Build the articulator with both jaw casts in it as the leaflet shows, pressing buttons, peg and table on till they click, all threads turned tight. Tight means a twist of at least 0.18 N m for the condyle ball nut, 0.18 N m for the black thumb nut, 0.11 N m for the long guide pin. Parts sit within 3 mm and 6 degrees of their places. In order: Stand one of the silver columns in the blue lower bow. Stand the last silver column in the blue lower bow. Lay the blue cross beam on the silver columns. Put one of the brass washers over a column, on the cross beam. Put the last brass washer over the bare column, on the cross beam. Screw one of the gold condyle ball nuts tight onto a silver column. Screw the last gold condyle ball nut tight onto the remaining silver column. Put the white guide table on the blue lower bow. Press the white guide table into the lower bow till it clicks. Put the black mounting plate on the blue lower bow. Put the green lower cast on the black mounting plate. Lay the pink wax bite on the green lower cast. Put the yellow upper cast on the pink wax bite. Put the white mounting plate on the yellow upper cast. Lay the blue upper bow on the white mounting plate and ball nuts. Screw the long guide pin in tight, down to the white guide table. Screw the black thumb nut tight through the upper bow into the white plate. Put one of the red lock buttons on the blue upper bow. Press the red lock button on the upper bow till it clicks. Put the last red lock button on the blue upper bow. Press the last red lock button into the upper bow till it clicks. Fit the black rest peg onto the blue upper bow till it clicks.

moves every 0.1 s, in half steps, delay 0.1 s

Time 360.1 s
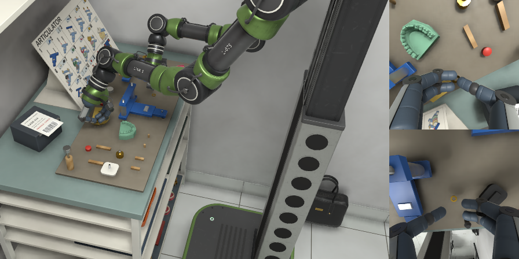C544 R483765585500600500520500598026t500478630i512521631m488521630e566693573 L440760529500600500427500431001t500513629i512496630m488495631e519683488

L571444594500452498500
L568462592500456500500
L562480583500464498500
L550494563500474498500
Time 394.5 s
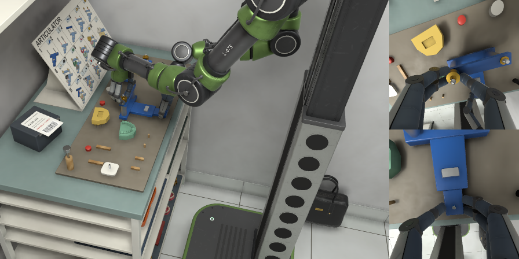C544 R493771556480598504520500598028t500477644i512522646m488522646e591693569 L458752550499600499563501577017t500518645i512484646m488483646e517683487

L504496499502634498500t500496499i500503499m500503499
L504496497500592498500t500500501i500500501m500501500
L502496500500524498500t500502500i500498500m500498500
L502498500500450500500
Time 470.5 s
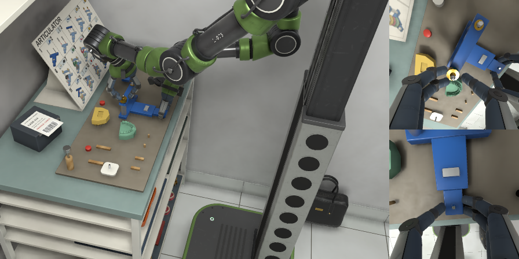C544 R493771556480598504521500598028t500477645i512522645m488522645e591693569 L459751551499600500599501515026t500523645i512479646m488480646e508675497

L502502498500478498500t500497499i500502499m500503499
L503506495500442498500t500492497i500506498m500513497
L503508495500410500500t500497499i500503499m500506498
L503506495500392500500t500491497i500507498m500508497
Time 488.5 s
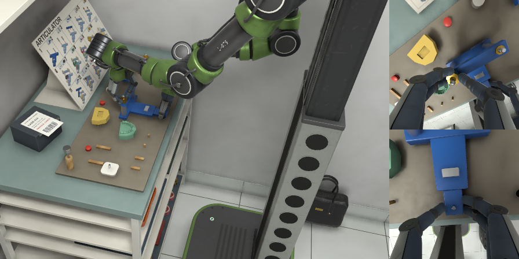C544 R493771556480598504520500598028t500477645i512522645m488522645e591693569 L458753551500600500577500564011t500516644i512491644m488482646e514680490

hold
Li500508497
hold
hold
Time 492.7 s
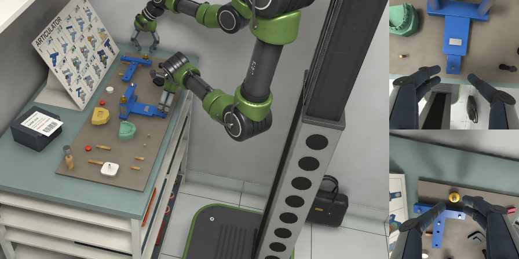C544 R470761645500600500600500506031t500475645i512524647m488523647e552688591 L496761556480598505520499598050t500534645i512467646m488467647e551694464

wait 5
R501496496 L502500498
hold
hold
L502500498
hold
hold
L495514497
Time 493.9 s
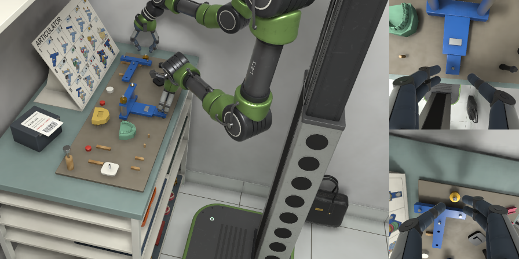C544 R470761645500600500600500506031t500475645i512524647m488523647e552688591 L496761556480598505520499598050t500534645i512467646m488467647e551694465

L489528496498500500500
L489542496
L491546496
L495540497
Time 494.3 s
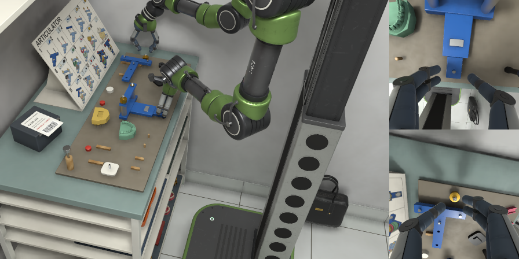C544 R470761645500600500600500506031t500475645i512524647m488523647e552688591 L494766555480598504520500598050t500534645i512467646m488467647e550694466

L498532498
hold
L502510498
hold
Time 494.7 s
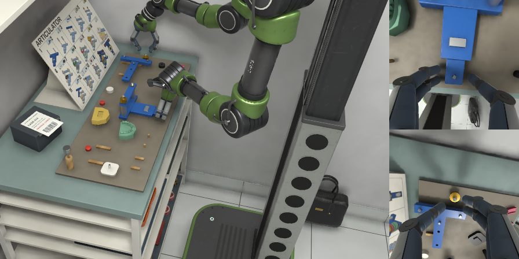C544 R470761645500600500600500506031t500475645i512524647m488523647e552688591 L493771555480598504520501598050t500534645i512467646m488467647e549694467

Lt500496500i500504500m500505500
Lt500495500i500505500
Lt500495500m500505500
Lt500495500i500505500m500506500
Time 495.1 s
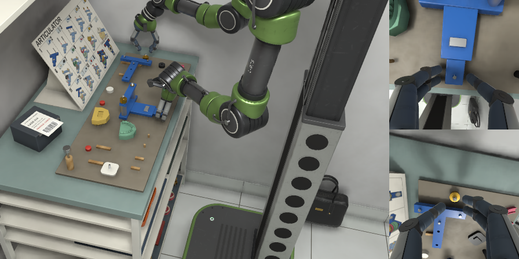C544 R470761645500600500600500506031t500475645i512524647m488523647e552688591 L493771555480598504520501598045t500531645i512470646m488468647e549694467

Lt500495500i500505500
Lt500495500
Lt500495500i500504500
Lt500501500i500504500m500506499
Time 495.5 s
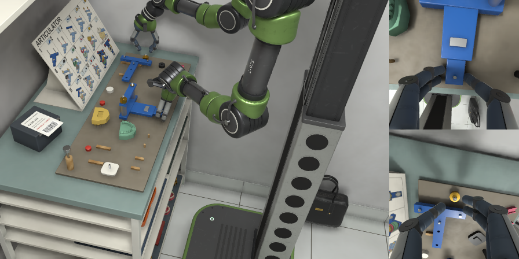C544 R470761645500600500600500506031t500475645i512524647m488523647e552688591 L493771555480598503520501598037t500526646i512475646m488469647e549694467

Lt500501500i500504500
Li500499500m500506499
Li500499500m500505500
Lm500505500
Lm500505500
hold
Lm500506500
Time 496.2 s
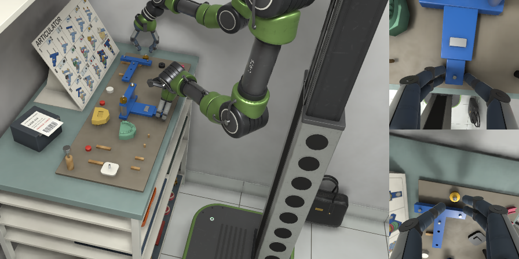C544 R470761645500600500600500506031t500475645i512524647m488523647e552688591 L493771555480598503520501598035t500527646i512476647m488473647e549694467

hold
Lm500506500
Lm500507499
hold
Lm500507499
Lm500506500
Lm500506500
hold
Lt500498500i500501500m500503499
Lt500489497i500508498m500510497
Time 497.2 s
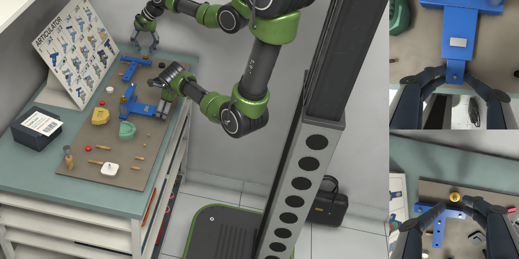C544 R470761645500600500600500506031t500475645i512524647m488523647e552688591 L493771555480598503520501598033t500527646i512476647m488477648e549694467

Lt500479492i500516495m500517494
Lt500474488i500520492m500523491
Lt500475489i500519493
Li500520493
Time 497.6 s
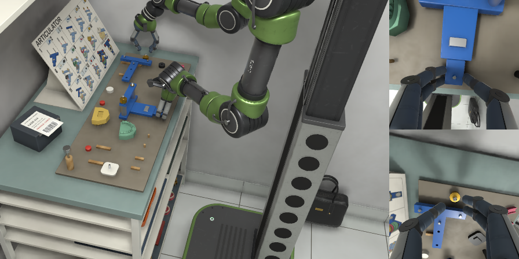C544 R470761645500600500600500506031t500475645i512524647m488523647e552688591 L493771555480598503520501598028t500523644i512478646m488478646e549694467

Lt500476490m500523492
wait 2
R502514500
R502530502
R502544502
R502550500
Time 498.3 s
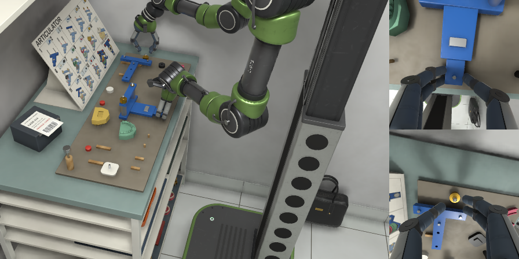C544 R470763645500600500600500506031t500475645i512524647m488523647e551688591 L493771555480598503520501598028t500523644i512478646m488478646e549694467

R502544500
R504534497
hold
R502508498
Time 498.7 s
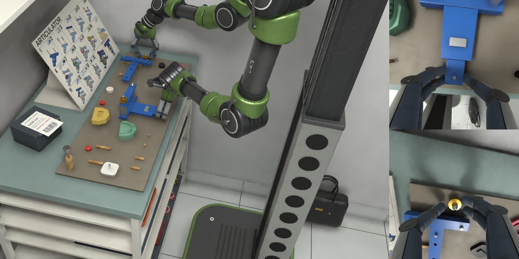C544 R470770645500600500600500506031t500475645i512524647m488523647e550687593 L493771555480598503520501598028t500523644i512478646m488478646e549694467

hold
Rt500504500i500495500m500496500
Rt500505500m500495500
Rt500505500i500494500m500495500
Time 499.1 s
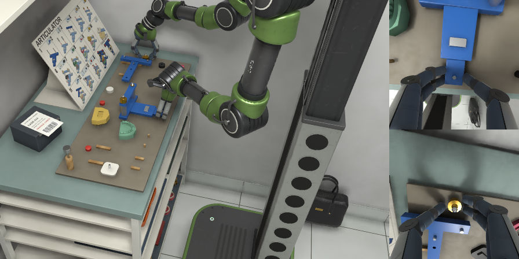C544 R470772645500600500600500506030t500476645i512523647m488523647e549687593 L493771555480598503520501598028t500523644i512478646m488478646e549694467

Rt500505500i500494500m500495500
Rt500505500i500494499m500495500
Rt500502499i500496499m500498499
Rt500505498i500494498m500495498
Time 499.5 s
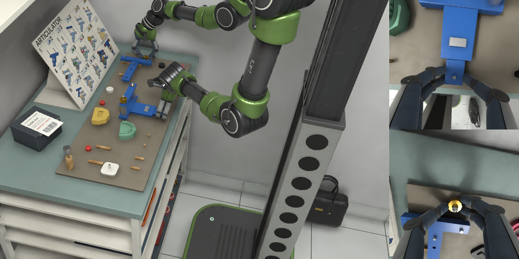C544 R470771645500600500600500506020t500482646i512519647m488517647e549687593 L493771555480598503520501598028t500523644i512478646m488478646e549694468

Rt500509496i500493497m500492497
Rt500510496i500493497m500492497
Ri500493498
Rm500492497
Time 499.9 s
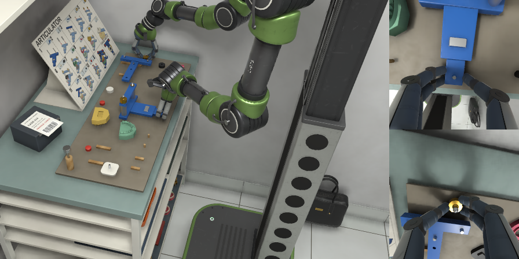C544 R470772645500600500600500506016t500484644i512517646m488517646e549687593 L493771555480598503520501598028t500523644i512478646m488478646e549694467

hold
hold
R502480498500498500500
R503460493500492500500
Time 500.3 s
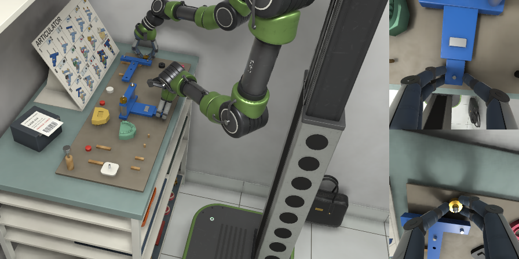C544 R470772645500600500600500506015t500484644i512516646m488516646e549687593 L493771555480598503520501598028t500523644i512478646m488478646e549694467

R500432480500476500500
R499416457500456500500
R497412425500432500500
R495418399500414500500
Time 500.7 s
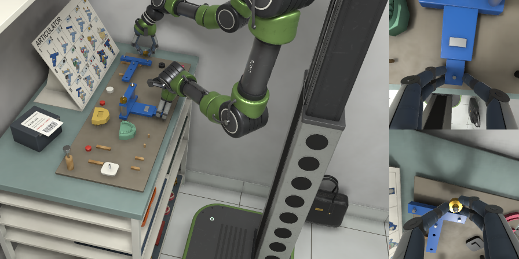C544 R470764643500600500599500516015t500484644i512516646m488516646e551688591 L493771555480598503520501598028t500523644i512478646m488478646e549694467

R495434378498402500500
R493448369498396500500
R494462362498392500500
R493470358498390500500
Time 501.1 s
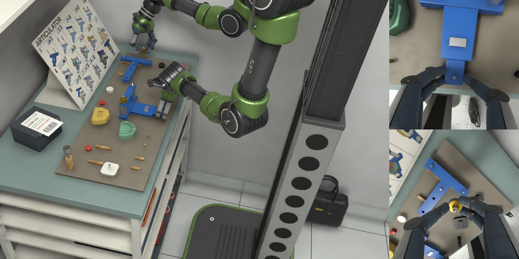C544 R469752626500600500579500561015t500484644i512516646m488516646e553689586 L493771555480598503520501598028t500523644i512478646m488478646e549694467

R495478356498388500500
R492482355498390498500
R494488354498394498500
R492490355498402498500
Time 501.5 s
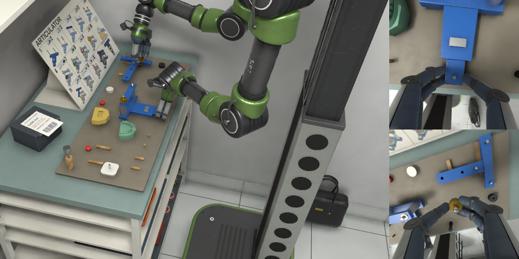C544 R468748604500600500531500595015t500484644i512516646m488516646e551690582 L493771555480598503520501598028t500523644i512478646m488478646e549694467

R495494366498416498500
R496496382498432500500 Lt500477491i500521492
R498498411498452500500
R499498435498468500500
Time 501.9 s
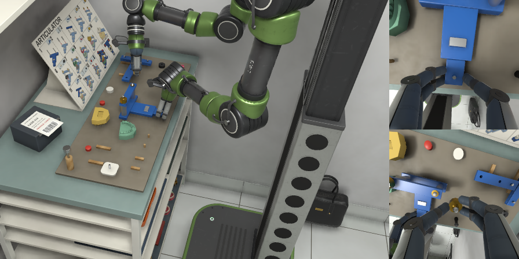C544 R467747583500600500483500598015t500484644i512516646m488516646e547689577 L493771555480598503520501598028t500523644i512478646m488478646e549694467

R500498461
R500498482500492500500
hold
R502498498
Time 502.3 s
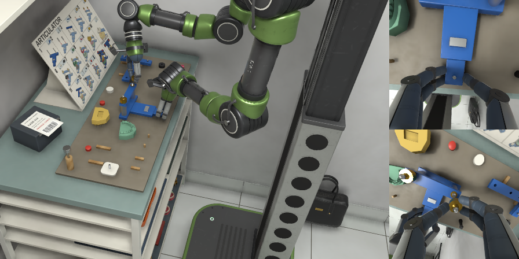C544 R466747575500600500469500595015t500484644i512516646m488516646e546689575 L493771555480598503520501598028t500523644i512478646m488478646e549694467

hold
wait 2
Rt500508498
hold
R502500500
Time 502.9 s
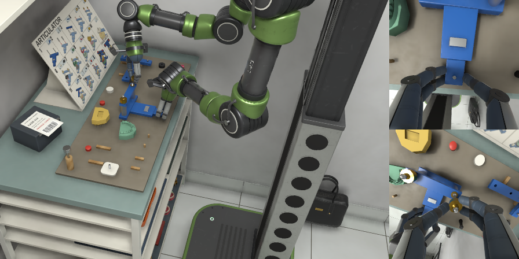C544 R466747575500600500469500595015t500484644i512516646m488516646e546689575 L493771555480598503520501598028t500523644i512478646m488478646e549694467

hold
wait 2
R493502497
R487508495500500502500
R485512495
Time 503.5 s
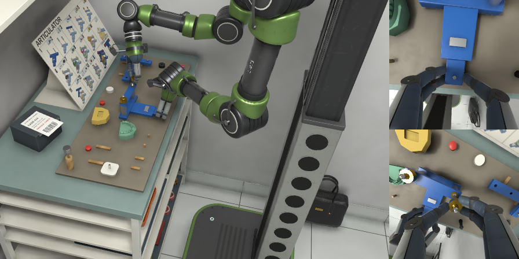C544 R466748575500600500469500595015t500484645i512516646m488516646e545689575 L493771555480598503520501598028t500523644i512478646m488478646e549694467

R491518494
R495518497
R500516498
R500510500
